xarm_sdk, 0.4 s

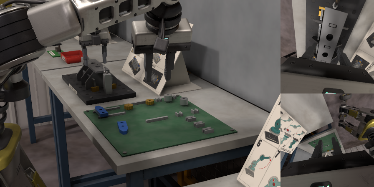R 399 -279 1128, -4 40 -92, -100 -8 1, 30. L 246 635 932, 0 0 -100, 96 29 0, 68. Base. Camera 294 -1198 1395, 7 95 -32, 100 -8 -4
right.set_servo_cartesian([398.6, -278.9, 1128.3, 179.5, 23.7, -85.7])
right.set_gripper_position(231)
left.set_servo_cartesian([246.4, 635.2, 932.3, -180.0, 0.0, 107.1])
left.set_gripper_position(525)
base.move(0.0, 0.0, 0.0)

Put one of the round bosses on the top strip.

right.set_servo_cartesian([398.6, -279.0, 1128.5, 179.5, 23.7, -85.7])
left.set_servo_cartesian([288.9, 595.9, 972.3, -180.1, -0.1, 107.2])
base.move(-0.3, 0.0, 0.0)
